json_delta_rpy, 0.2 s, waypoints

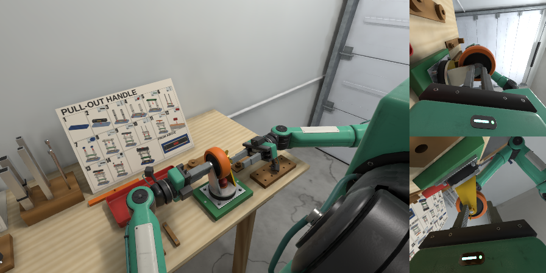R 459 -23 110, 2 100 0, -94 2 34, 44. L 493 89 125, -4 -100 1, -25 2 97, 16. Base. Camera 103 403 598, 64 -51 -58, -64 -77 -2

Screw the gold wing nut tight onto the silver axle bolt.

{"right": {"position": {"x": 27.5, "y": 0.1, "z": 15.0}, "rotation": {"roll": -1.0, "pitch": -23.9, "yaw": 0.2}, "grip": 0.47}, "left": {"position": {"x": -0.8, "y": 0.7, "z": 0.2}, "rotation": {"roll": -0.3, "pitch": 0.1, "yaw": -0.1}, "grip": 0.00}, "base": {"forward": 0.0, "left": -1.0, "turn_left": 0.0}}
